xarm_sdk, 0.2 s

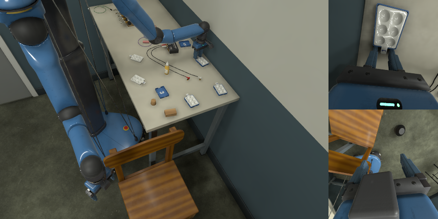R 494 -404 59, 0 0 -100, 0 -100 0, 94. L 380 645 16, 0 0 -100, -37 -93 0, 32. Base. Camera 825 -522 1000, -30 52 -80, 83 56 6
right.set_servo_cartesian([494.4, -403.8, 59.3, -180.0, 0.0, 0.0])
right.set_gripper_position(850)
left.set_servo_cartesian([380.2, 644.9, 15.8, -179.9, -0.3, -21.8])
left.set_gripper_position(290)
base.move(0.0, 0.0, 0.0)

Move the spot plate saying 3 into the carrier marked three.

left.set_servo_cartesian([380.5, 643.8, 29.4, -179.9, -0.3, -21.8])
